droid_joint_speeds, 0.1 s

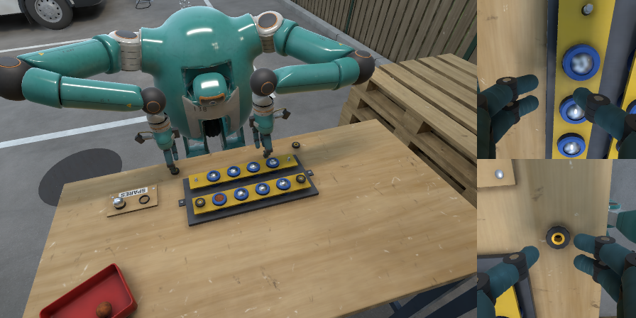R joints 99 69 -96 143 83 -70 -85, 281 -172 903, 0 0 -100, -100 1 0, 33, tips 0 -26 146, 12 25 146, -12 25 146. L joints 78 54 -62 129 -95 96 89, 338 124 933, 0 2 -100, 100 0 0, 33, tips 0 25 145, 12 -25 146, -12 -25 146. Torso joints 473. Base. Camera 923 -73 1493, -70 14 -70, 24 97 -5

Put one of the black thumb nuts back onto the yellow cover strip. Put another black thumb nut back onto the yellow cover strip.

[0.00, 0.00, 0.00, 0.00, 0.00, 0.00, 0.00, 0.73, 0.000, 0.000, 0.000, 0.000, 0.000, 0.000, 0.000, 0.000, 0.000, -0.42, 0.91, 0.24, 0.54, 0.08, -0.22, -0.38, 0.95, 0.000, 0.041, 0.017, 0.000, -0.023, 0.013, 0.000, -0.027, 0.013, 0.000, 0.000, 0.000, 0.00]
